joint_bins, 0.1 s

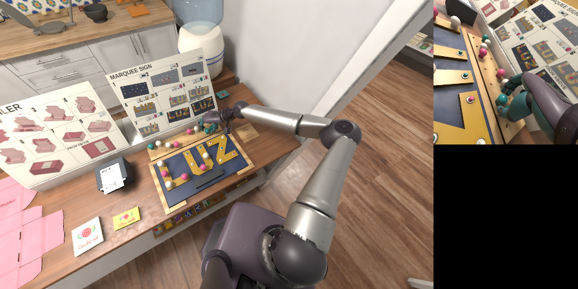R joints 5 80 72 87 -45 30 -45, 430 447 38, -4 20 -98, -17 96 21, 32, tips 15 23 124, 24 70 126, 6 70 125, -10 40 66, -22 39 59. Torso joints 688. Base. Camera 4 185 718, 46 23 -86, 44 -90 0

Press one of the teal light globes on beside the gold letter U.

128 128 128 128 128 128 128 82 128 130 128 128 125 128 128 126 128 128 128 128 128 128 128 128 128 128 128
